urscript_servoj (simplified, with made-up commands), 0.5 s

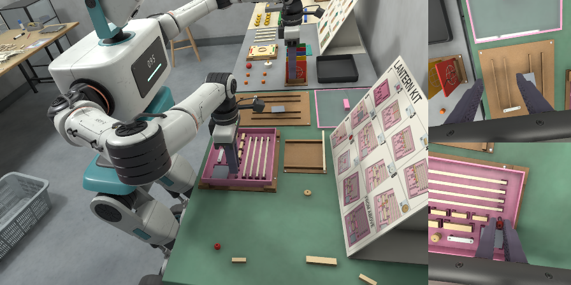R joints 102 36 -103 120 -85 80 -99, 368 -120 49, 0 0 -100, 2 -100 0, 15. L joints 105 49 -99 85 -81 93 -144, 516 305 123, 0 0 -100, 2 -100 0, 67. Torso joints 271. Base. Camera 548 -725 647, -27 74 -62, 96 22 -16
right: servoj([1.7763, 0.6345, -1.8042, 2.0932, -1.4845, 1.3943, -1.7250])
right: rq_move(225)
left: servoj([1.8257, 0.8599, -1.7220, 1.4881, -1.4099, 1.6258, -2.5050])
left: rq_move(122)
set_torso([0.271])
set_base([0.000, 0.000, 0.0000])

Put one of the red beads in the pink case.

right: servoj([1.7535, 0.6351, -1.8203, 2.0955, -1.5164, 1.3771, -1.7205])
right: rq_move(233)
